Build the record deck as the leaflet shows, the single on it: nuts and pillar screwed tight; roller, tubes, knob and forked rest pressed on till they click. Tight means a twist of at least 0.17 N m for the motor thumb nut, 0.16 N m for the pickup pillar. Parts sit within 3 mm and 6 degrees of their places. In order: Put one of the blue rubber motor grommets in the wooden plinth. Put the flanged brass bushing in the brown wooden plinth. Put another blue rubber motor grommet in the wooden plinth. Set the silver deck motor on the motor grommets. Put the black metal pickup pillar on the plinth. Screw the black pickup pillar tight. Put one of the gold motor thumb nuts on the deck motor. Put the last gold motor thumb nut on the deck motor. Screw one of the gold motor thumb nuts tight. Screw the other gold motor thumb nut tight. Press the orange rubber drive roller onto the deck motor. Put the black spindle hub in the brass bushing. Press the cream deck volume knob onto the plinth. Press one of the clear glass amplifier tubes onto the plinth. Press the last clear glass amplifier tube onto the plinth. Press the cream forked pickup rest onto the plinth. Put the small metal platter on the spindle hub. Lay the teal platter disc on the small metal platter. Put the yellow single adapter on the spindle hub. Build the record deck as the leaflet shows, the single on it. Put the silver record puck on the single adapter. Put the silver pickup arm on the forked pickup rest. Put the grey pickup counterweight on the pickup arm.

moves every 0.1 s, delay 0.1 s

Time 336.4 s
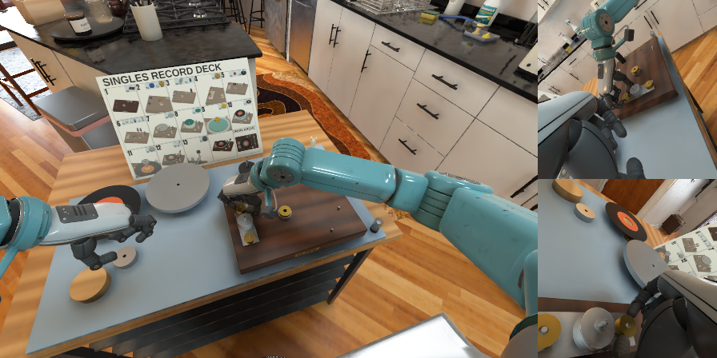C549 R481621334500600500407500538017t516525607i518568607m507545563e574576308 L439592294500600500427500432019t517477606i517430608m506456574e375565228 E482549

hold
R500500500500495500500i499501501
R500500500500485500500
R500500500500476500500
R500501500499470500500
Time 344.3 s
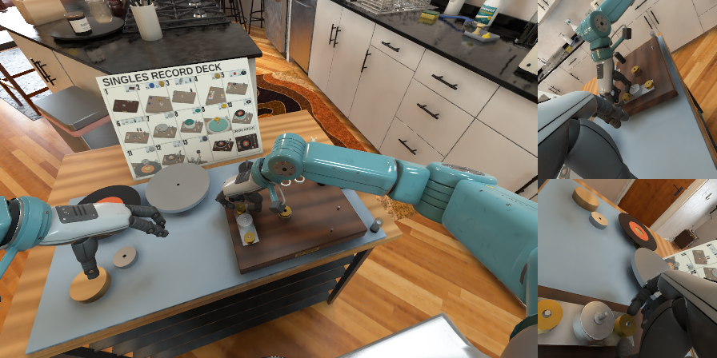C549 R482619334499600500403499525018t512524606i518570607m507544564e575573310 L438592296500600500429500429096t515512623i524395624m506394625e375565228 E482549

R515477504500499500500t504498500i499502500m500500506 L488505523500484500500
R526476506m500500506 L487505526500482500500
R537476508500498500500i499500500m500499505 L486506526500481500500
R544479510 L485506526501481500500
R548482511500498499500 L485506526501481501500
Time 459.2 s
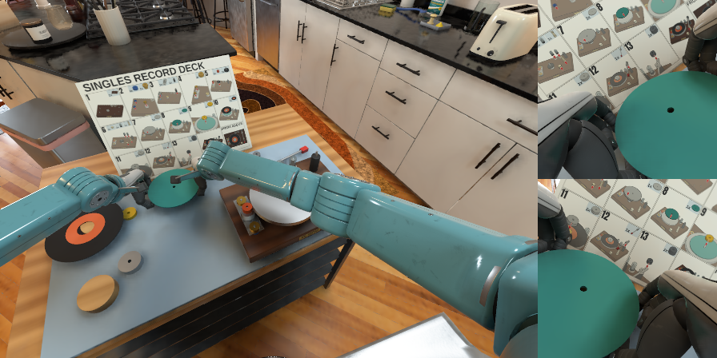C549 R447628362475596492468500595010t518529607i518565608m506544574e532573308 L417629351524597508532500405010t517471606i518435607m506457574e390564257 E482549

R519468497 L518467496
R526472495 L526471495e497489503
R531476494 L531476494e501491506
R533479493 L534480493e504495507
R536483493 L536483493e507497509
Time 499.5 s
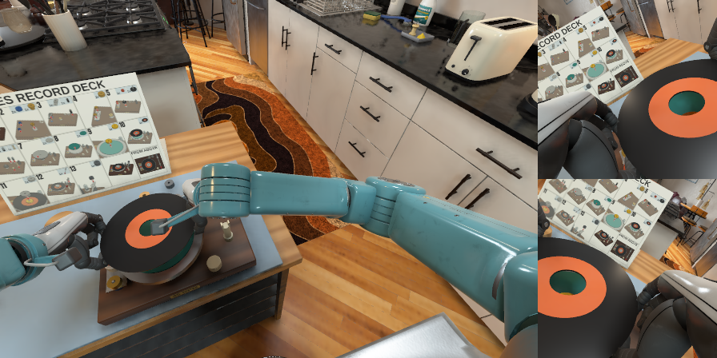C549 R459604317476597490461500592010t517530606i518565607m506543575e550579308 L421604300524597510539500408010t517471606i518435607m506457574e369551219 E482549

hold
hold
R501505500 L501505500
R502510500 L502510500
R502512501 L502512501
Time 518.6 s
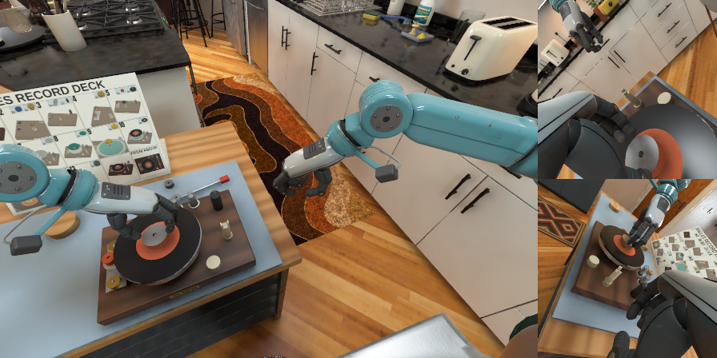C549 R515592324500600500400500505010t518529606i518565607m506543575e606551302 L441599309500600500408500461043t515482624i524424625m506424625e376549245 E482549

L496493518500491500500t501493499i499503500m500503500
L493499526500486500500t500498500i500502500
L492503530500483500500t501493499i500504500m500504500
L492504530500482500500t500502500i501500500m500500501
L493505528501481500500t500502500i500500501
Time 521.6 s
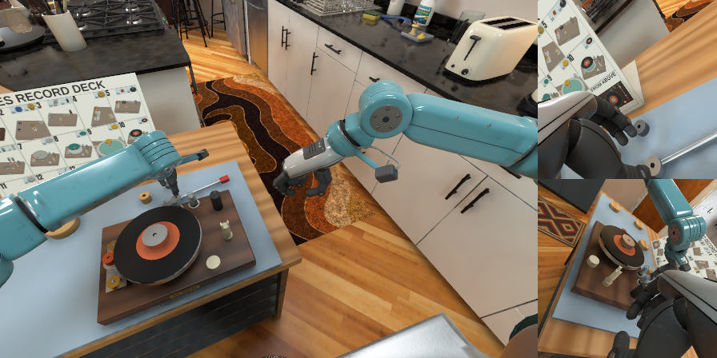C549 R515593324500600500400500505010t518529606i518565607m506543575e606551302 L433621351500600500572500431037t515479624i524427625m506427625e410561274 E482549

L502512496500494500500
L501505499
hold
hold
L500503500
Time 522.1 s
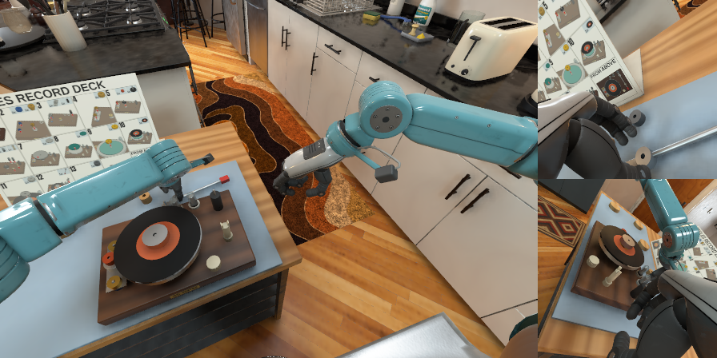C549 R515593324500600500400500505010t518529606i518565607m506543575e606551302 L433624350500600500576500435037t515479624i524427625m506427625e411563274 E482549

L501507499
L501511499500501501500
L500511500t500498500i500502500m500503500
L500509500500500500500t500492500i500508500m500508500
L500506500t500489500i500511500m500511500
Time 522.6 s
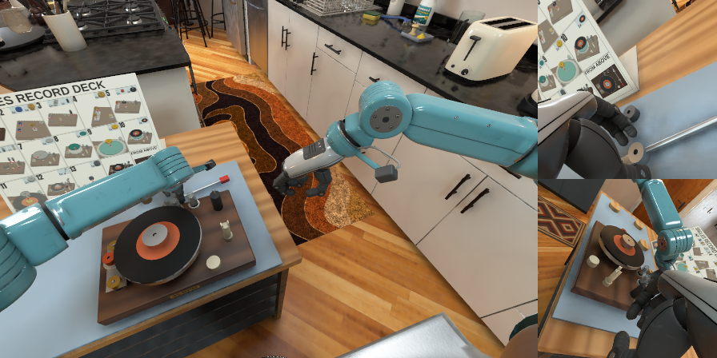C549 R515593324500600500400500505010t518529606i518565607m506543575e606551302 L434629350500600500575500434032t515477624i524430625m506430625e413565274 E482549

L500504500t500498500i500501500m500501500
Lt501491498i499504499m500505498
Lt500498500i500504500m500504500
Li500504500
Lt500497499i500501499m500501499
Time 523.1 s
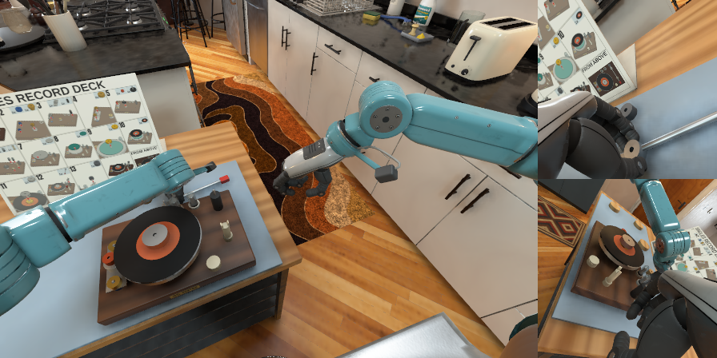C549 R515593324500600500400500505010t518529606i518565607m506543575e606551302 L434630350500600500575500434018t516470624i524437625m506437625e413565274 E482549

Lt501485495i499504498m500504497
L500499500t502477491i498508497m500508495
L500491500i498510497m500510496
L500481500t502479493i498511497m499511496
L502469499500503500500
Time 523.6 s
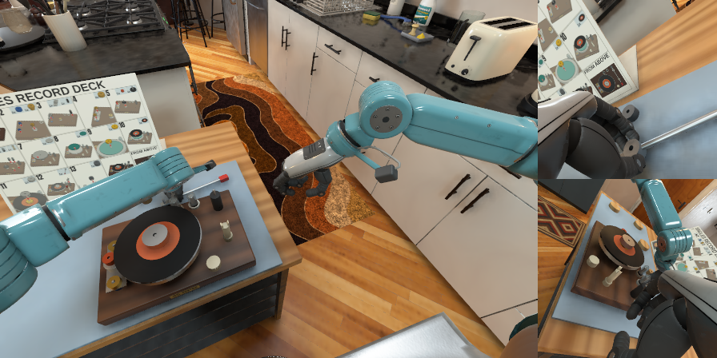C549 R515593324500600500400500505010t518529606i518565607m506543575e606551302 L434626350500600500575500434015t516467623i524437625m506437624e412564274 E482549

L505459498500507500500e485480501
L508456497500512500500i498512496m500511495e482477500
L510458496499517500500
L512465495499519500500
L513473495500519500500
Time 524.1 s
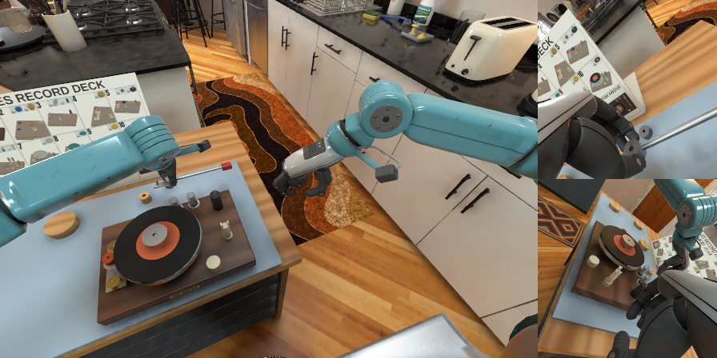C549 R515593324500600500400500505010t518529606i518565607m506543575e606551302 L438604348499600500557500418014t516466623i523437625m506438624e403553273 E482549

L513479495500519500500
L512482496499519499500
L512485496499519499500
L513487495500519500500
L513489495500520500500
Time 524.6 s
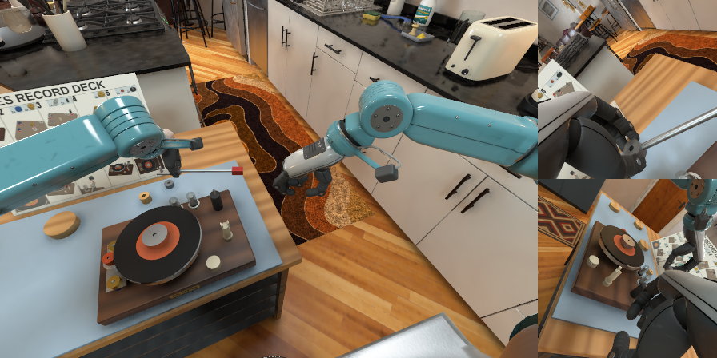C549 R515593324500600500400500505010t518529606i518565607m506543575e606551302 L445595346499600500524500403014t516466623i523437625m506438624e398549271 E482549

L513491495500520499500e492492496
L512493495500519499500
L512494495499519500500t500480492
L513494496499519500500
L513495496500519499500
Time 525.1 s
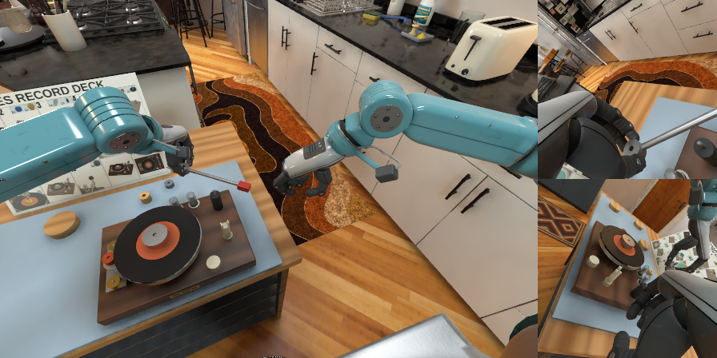C549 R515592324500600500400500505010t518529606i518565607m506543575e606551302 L452591343499600500488500401014t516466623i523437625m506438624e395547269 E482549

L512497495500519499500
L512499495500519500500
L512500495500519500500
L513500495499519500500
L513501495499520500500
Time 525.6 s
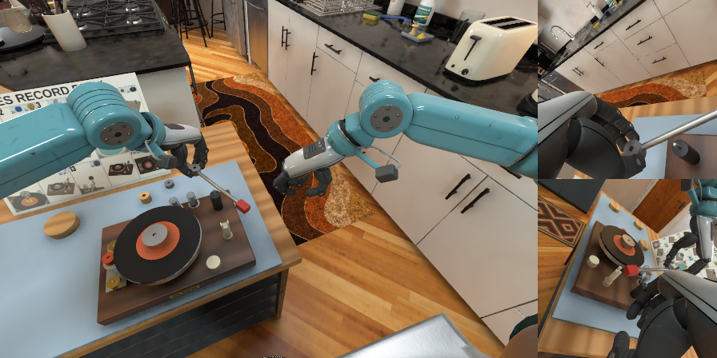C549 R515592324500600500400500505010t518529606i518565607m506543575e606551302 L459590340499600500454500411014t516466623i523437625m506438624e395547269 E482549

L513503495500520499500
L512507495500519499500
L512509496500518500500
L510512497499514500500
L506513498499510500500
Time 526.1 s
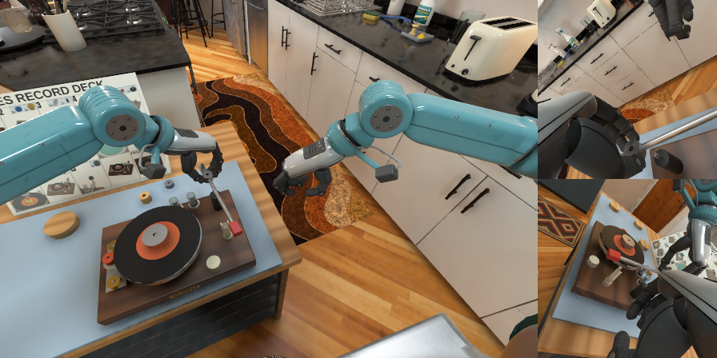C549 R515592324500600500400500505010t518529606i518565607m506543575e606551302 L465593338500600500428500430014t516466623i523437625m506438624e397549270 E482549

L503509498500505500500
hold
hold
hold
L499502500500501496500e497500498
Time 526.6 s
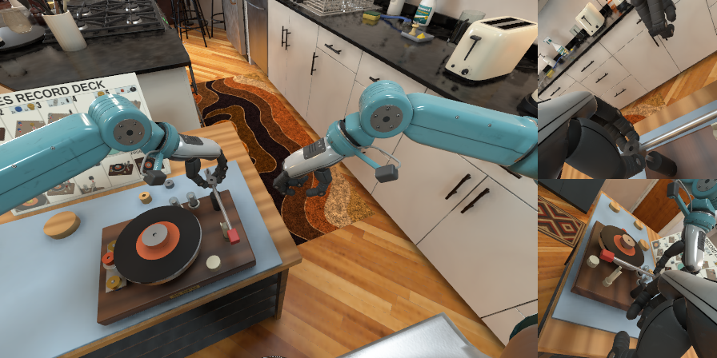C549 R515592324500600500400500505010t518529606i518565607m506543575e606551302 L466596338500600500424500435014t516466623i523437625m506438624e398551270 E482549

L498504500500503493500e495505495
L497505500499503492500
L498505500499503493500
L499503500500502496500
hold
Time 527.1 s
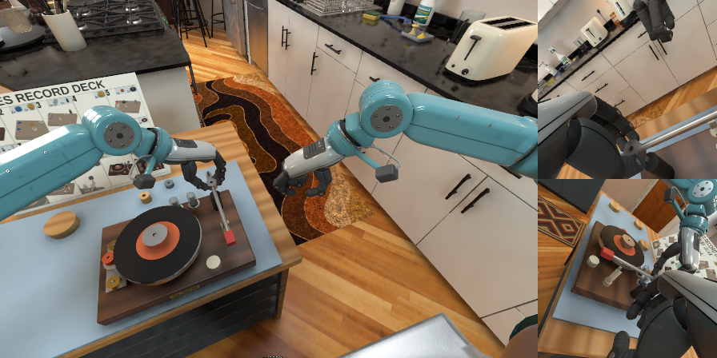C549 R515592324500600500400500505010t518529606i518565607m506543575e606551302 L465598338511599499422508438014t516466623i523437625m506438624e397554268 E482549

hold
hold
L500503499500499499500
L500506499
L500506499
L500505500
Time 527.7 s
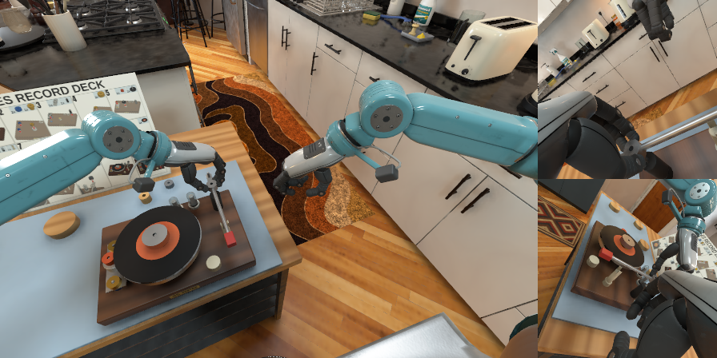C549 R515592324500600500400500505010t518529606i518565607m506543575e606551302 L466600337512599500422509438014t516466623i523437625m506438624e396556267 E482549

L501505500
L500505500
L500503500
hold
hold
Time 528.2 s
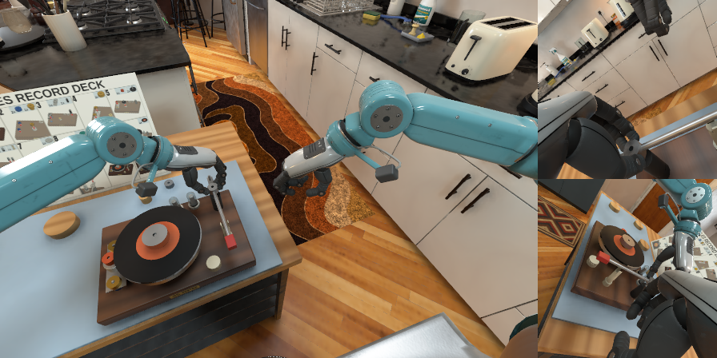C549 R515592324500600500400500505010t518529606i518565607m506543575e606551302 L466602337512599500422509438014t516466623i523437625m506438624e397556267 E482549

L500504500t499480492m500511496
L500508500
L500508500
L500506500t501485495i499509497m500509497
Lt501495499i500503499m500503499
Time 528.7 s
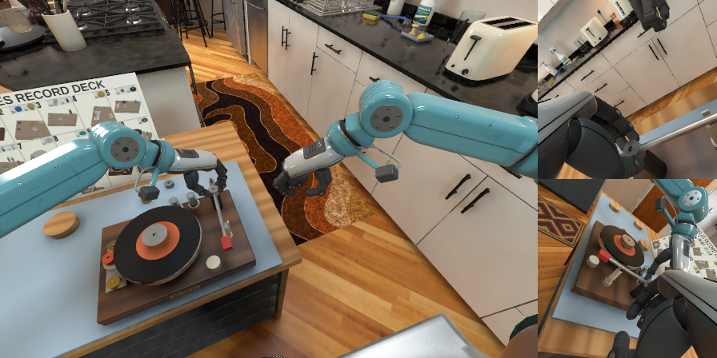C549 R515592324500600500400500505010t518529606i518565607m506543575e606551302 L466605337512599500422509438014t514466623i523437625m506437625e397558267 E482549

Lt501501500i500499500m500500499
Lt500501500i500498500m500499500
Lt500502500i499498500m500498500
Lt500502500i499498500m500498500
Lt500503500i500497500m500497500
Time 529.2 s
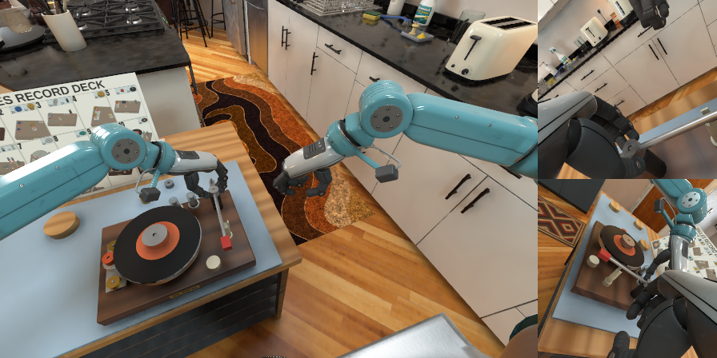C549 R515592324500600500400500505010t518529606i518565607m506543575e606551302 L466605337512599500422509438020t514469623i523434625m505434625e397558267 E482549

Lt501500501i501502500m501500500
Lt501498501i501504500m501500500
Lt501497501m501500500
Lt500496500i500505500
Lt500495500i499500500
Lt500496499i499502500m500502500
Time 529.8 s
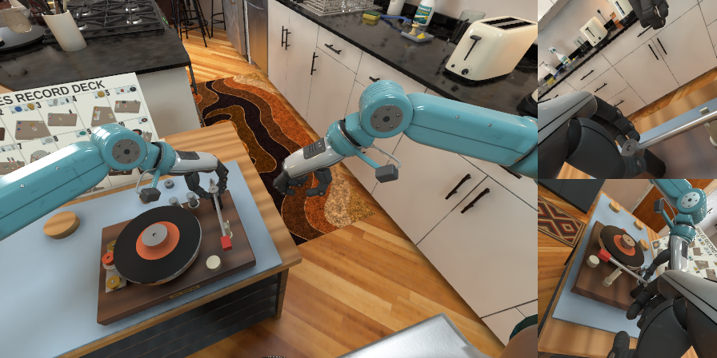C549 R515592324500600500400500505010t518529606i518565607m506543575e606551302 L466605337512599500422509438018t515468625i524436626m507433625e397558267 E482549

Lt501493498i499504499m500504499
Lt501494498
Lt501493497i499505498
Lt501491497m499504498
Lt501490497i499505498
L500499500500498500500
L500499500500496500500
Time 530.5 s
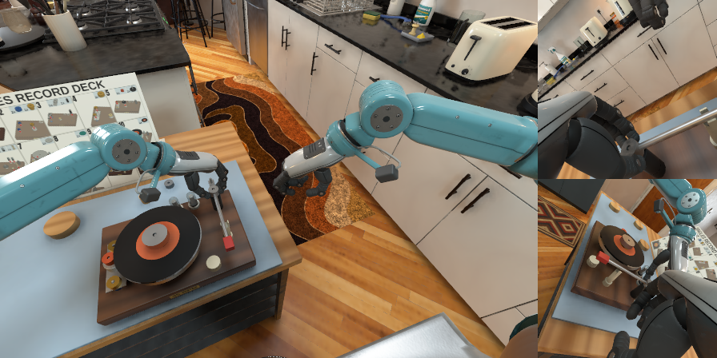C549 R515592324500600500400500505010t518529606i518565607m506543575e606551302 L466606337512599500422509438016t515467624i524437625m506435624e397558267 E482549

L500500500500496500500
L500500500500496500500
hold
hold
hold
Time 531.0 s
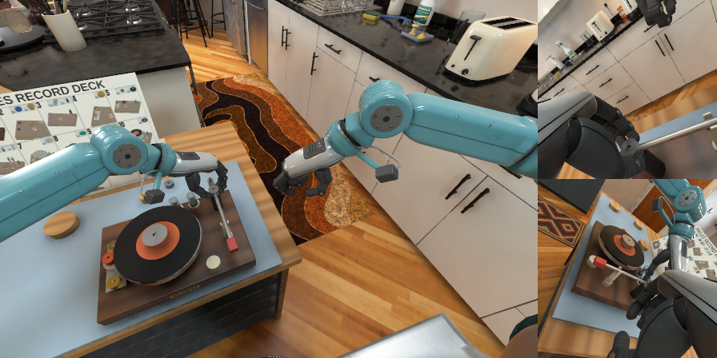C549 R515592324500600500400500505010t518529606i518565607m506543575e606551302 L466605337512599500426509433016t515467624i524437625m506435624e396558266 E482549

L499501500
L499502500
L500503501
L500503501t501493498i500504499m500503500
L500501500t500498500i500501500m500501500
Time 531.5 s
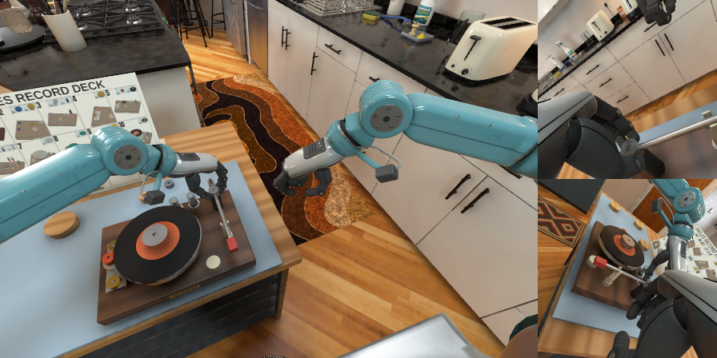C549 R515592324500600500400500505010t518529606i518565607m506543575e606551302 L466606337512599500426509433016t515467624i524437625m506434625e396559266 E482549

Lt500501500i500499500m500499500
Lt500501500i499499500
Lt500502500i500498500m500498500
Lt500502500i500497500m500497500
Lt500507500i500494500m500494500
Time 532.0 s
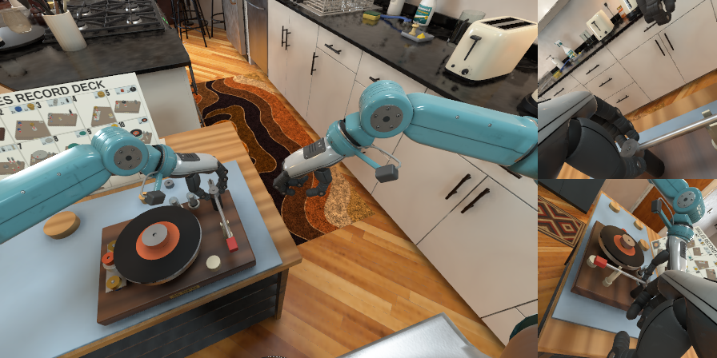C549 R515592324500600500400500505010t518529606i518565607m506543575e606551302 L466606337512599500426509433021t514470624i524434625m506432625e396559266 E482549

Lt500509500i500493500m500494500
Lm500497500
Lt501504500
L500499500
L500491500t500502500i500499500m500499500
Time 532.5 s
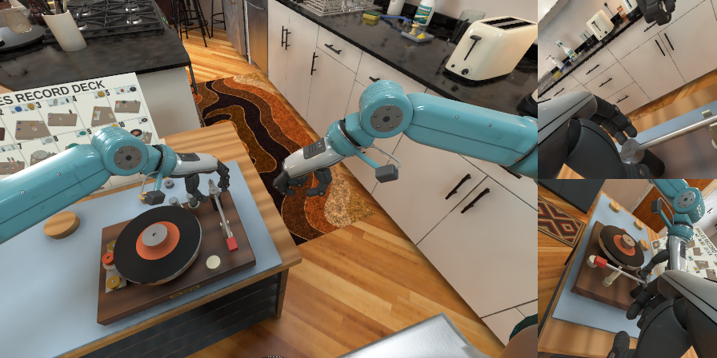C549 R515592324500600500400500505010t518529606i518565607m506543575e606551302 L466606337512599500426509433036t515478624i524427625m506427625e396558266 E482549

L500481500t500502500
L497477502500499500500
L493480505500496500500
L483492511499491501500
L472505518499486502500e496494498
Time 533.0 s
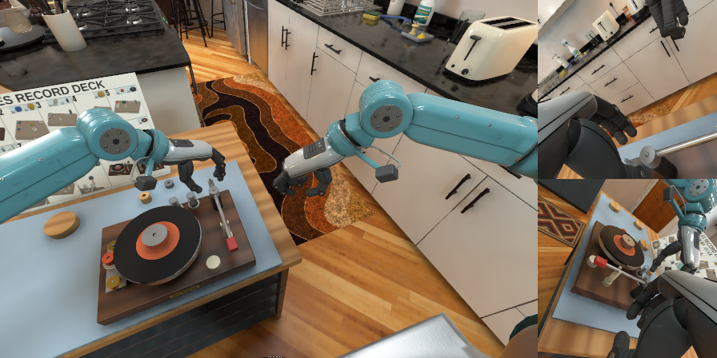C549 R515592324500600500400500505010t518529606i518565607m506543575e606551302 L462597340512599501431509428039t515480624i524427625m506426625e395554267 E482549

L465513523500483503500
L462516525500482504500
L461520525499481504500
L462521525499481503500
L462524525499481503500
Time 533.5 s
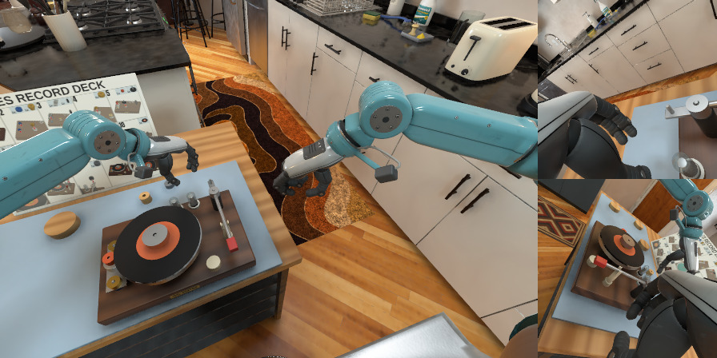C549 R515593324500600500400500505010t518529606i518565607m506543575e606551302 L442607353505600501458504409039t515480624i524427625m506426625e395555267 E482549

L462526525499481504500
L466527523499483503500
L472527519499486503500
L481525513500491502500
L489521508500495501500
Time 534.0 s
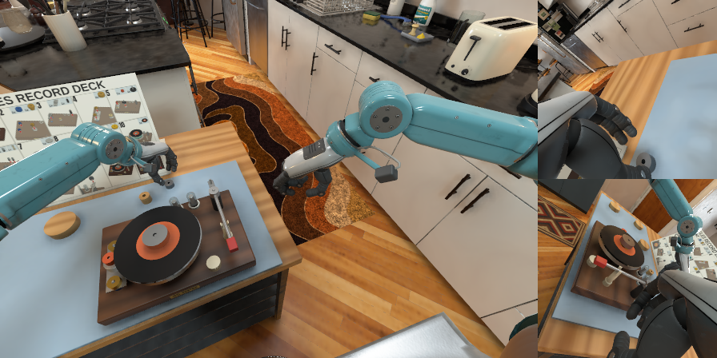C549 R515593324500600500400500505010t518529606i518565607m506543575e606551302 L425621363501600499485500401039t515480624i524427625m506426625e403559271 E482549

L495513504500497501500
hold
L501501500
hold
hold
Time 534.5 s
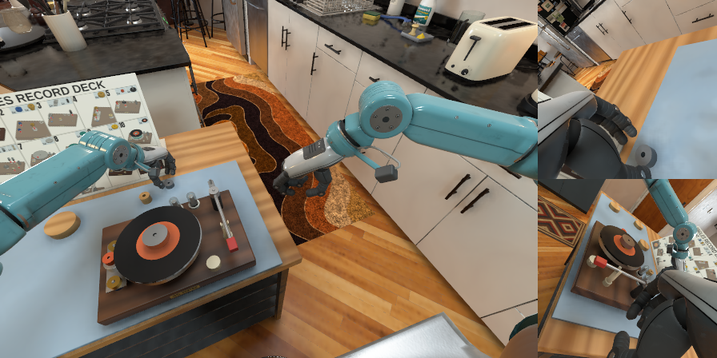C549 R515593324500600500400500505010t518529606i518565607m506543575e606551302 L424625364500600499487499401039t515480624i524427625m506426625e406561272 E482549

L500502500501501500500
L501506500
L501509500
L501510500t500498500i500501500m500501500
L500509500t500493500i500507500m500506500
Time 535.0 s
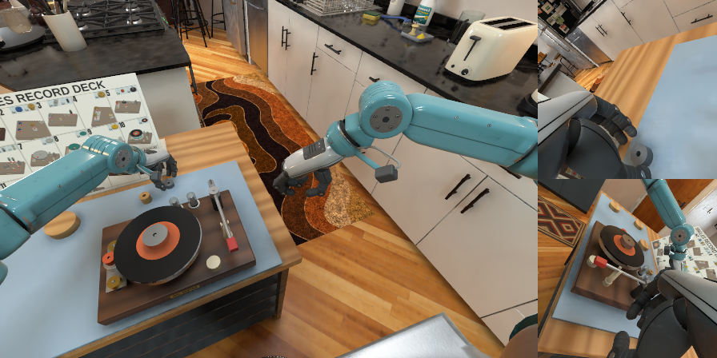C549 R515593324500600500400500505010t518529606i518565607m506543575e606551302 L424628364500600500486500401038t515480624i524427625m506426625e407562272 E482549

L500507500t500488500i500512500m500511500
Lt500493500i500505500m500508500
Lt500495499i500502499m500501499
Lt501490497i499504498m500503498
L500500500t501485495i499508498m500506498
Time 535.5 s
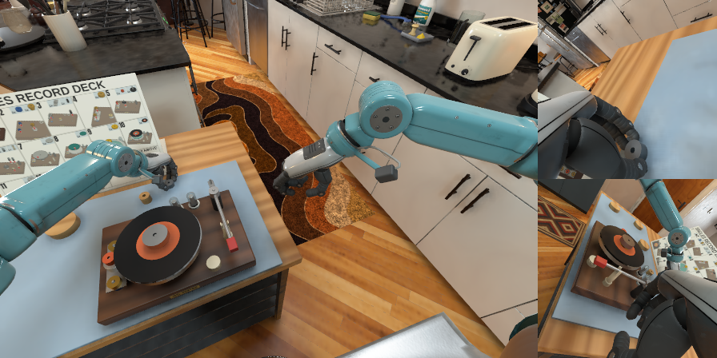C549 R515593324500600500400500505010t518529606i518565607m506543575e606551302 L424630364500600500486500401020t515469624i524435625m506434624e408563272 E482549

Lt501490497i499506499m500505499
Li499506499m500505499
hold
L500494500t501490497i499507498m500506498
L501486499e491491500
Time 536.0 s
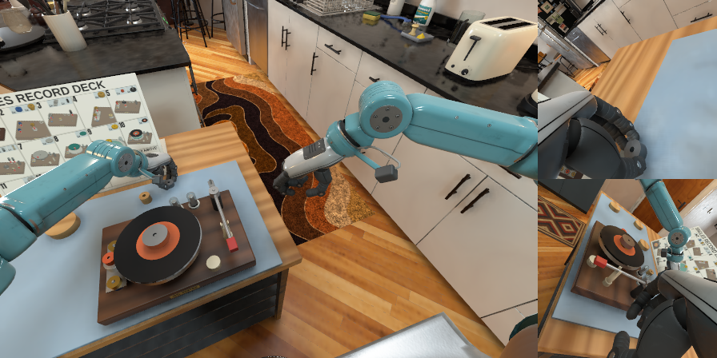C549 R515593324500600500400500505010t518529606i518565607m506543575e606551302 L424629364500600500486500401018t515468623i524436625m506435625e407563272 E482549

L505476497500501500500e486486498
L511469494500503500500
L521465490500505500500
L530465486500508500500t501488497
L537469482499510500500t501486496i499508498m500507498
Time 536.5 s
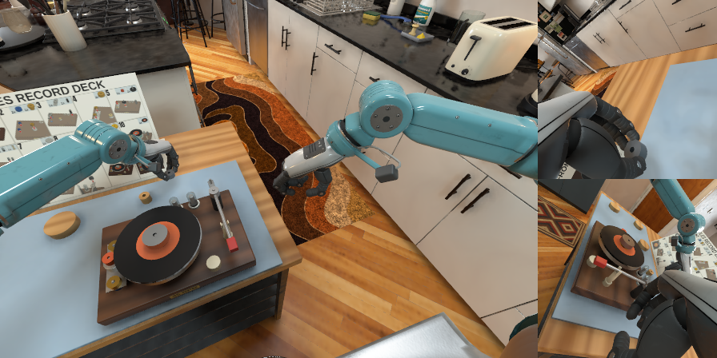C549 R515592324500600500400500505010t518529606i518565607m506543575e606551302 L431614361500600501481501402018t515469623i524436625m506436625e401557270 E482549

L540473481499510500500t502484495m500508497
L541477480499510499500t502484495i498509497
L542480480499511499500e501491504
L538485482499510500500e503492504
L533488485500509500500e505494505
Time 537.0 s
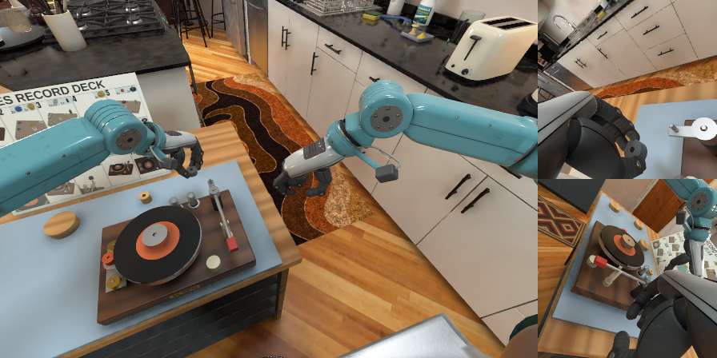C549 R515592324500600500400500505010t518529606i518565607m506543575e606551302 L454601350500600500461500408017t515468624i524437625m506436624e399551271 E482549

L526491488500507500500t502485496m500506498
L518494491499505500500t501490497i499506498m500504498
L510497495
L504499498
hold
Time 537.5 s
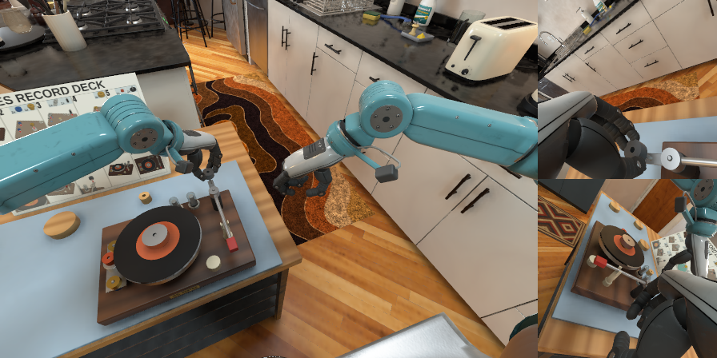C549 R515593324500600500400500505010t518529606i518565607m506543575e606551302 L463598345499600500454499411017t515469624i524436625m506436624e401550272 E482549

hold
L499502500500500498500
L499503500500500497500
L499504499500500497500
L499503499500500498500
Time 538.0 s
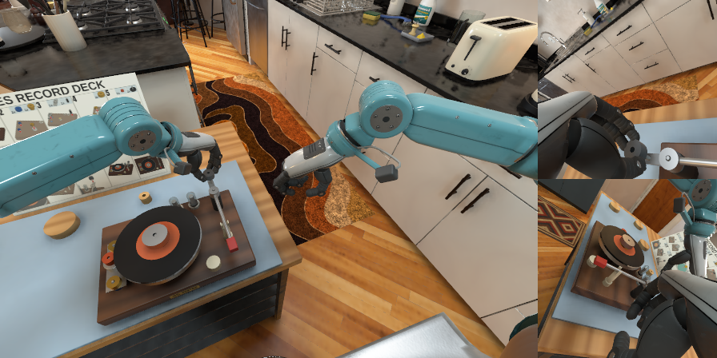C549 R515593324500600500400500505010t518529606i518565607m506543575e606551302 L463599345502600500454501411017t515469624i524436625m506436624e400551272 E482549

L500503500
L500504500
L500505500
L500505500
hold
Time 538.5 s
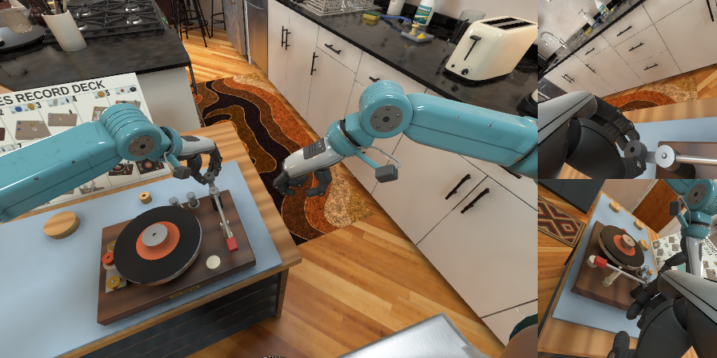C549 R515593324500600500400500505010t518529606i518565607m506543575e606551302 L463601345504600500454501411017t515469624i524436625m506436624e400552271 E482549

hold
hold
L500503500
L500507500
L500508500
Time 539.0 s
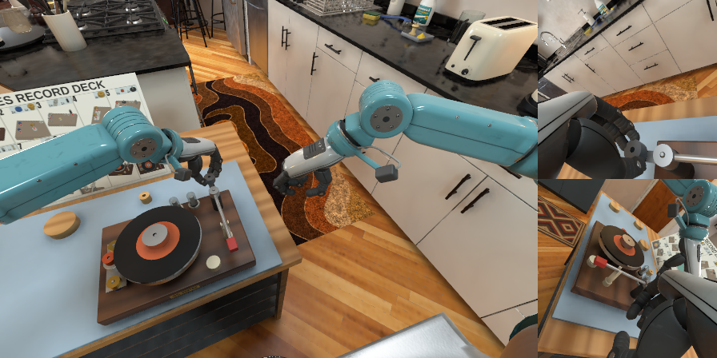C549 R515593324500600500400500505010t518529606i518565607m506543575e606551302 L463603345504600500454501411017t515469624i524436625m506436624e400553271 E482549

L500506500t502492498i499505499m500503499
Lt501497500i500502500m500501500
Lt500501500i500499500m500499500
L500499500t500501500i500499500m500499500
Lt500502500i500498500m500498500
Lt500502500i500498500m500498500
Lt500502500i500498500m500497500
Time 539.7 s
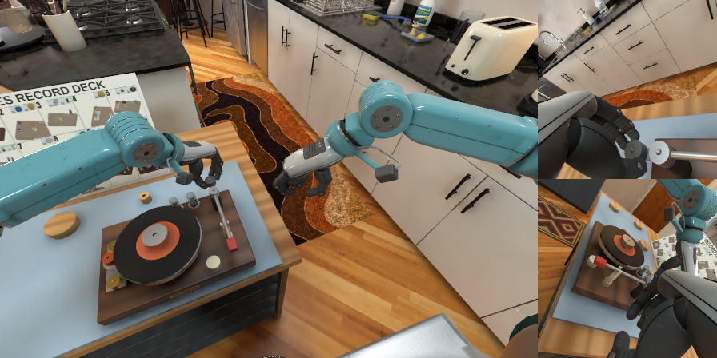C549 R515593324500600500400500505010t518529606i518565607m506543575e606551302 L463604345504600500454501411024t515472624i525433625m506433624e400554271 E482549

Lt500503500m500498500
L500499500t500503500i499498500
L500492500t500508500i499493500m500494501
L498484498t500513500i499487500m500488501
L490483492500501500500t500512500m500489500
L481486485500503500500i500493500m500493500
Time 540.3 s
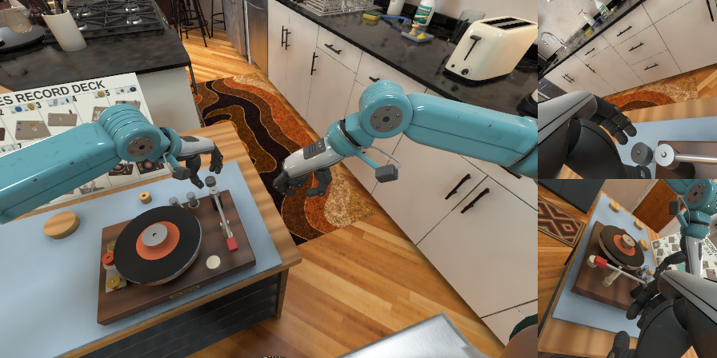C549 R515593324500600500400500505010t518529606i518565607m506543575e606551302 L461599344503600500454501411048t515485624i524421625m506421625e398552270 E482549

L471488477500504500500
L463491470500505500500e466492470
L460494467500505501500
L459495467499505501500
L459496467499505501500
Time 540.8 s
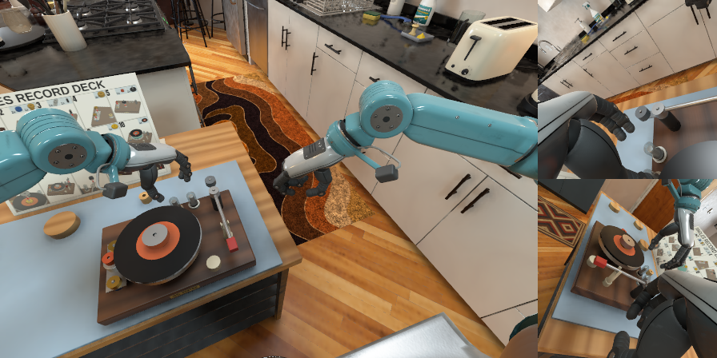C549 R515593324500600500400500505010t518529606i518565607m506543575e606551302 L442594329502600500446502416054t515488624i524419625m506419625e381548253 E482549

L459497467499505500500
L459498467499506500500
L459498467499506501500
L459499467499505501500
L460499468499505501500
